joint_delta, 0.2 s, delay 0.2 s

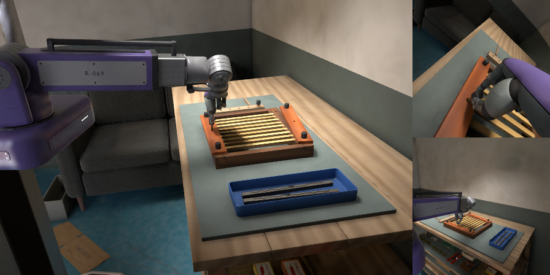R joints -21 83 55 40 -81 -90, 498 304 104, -2 4 -100, -27 96 5, 0, tips 16 37 121, 17 63 122, 7 32 71, -8 29 65, -17 31 56. Torso joints 686. Base. Camera 663 -749 521, -16 90 -41, 99 14 -7

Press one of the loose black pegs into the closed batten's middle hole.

R499492499500511492500t503521491i503478493m500499501r500500498l500500501 B500500500
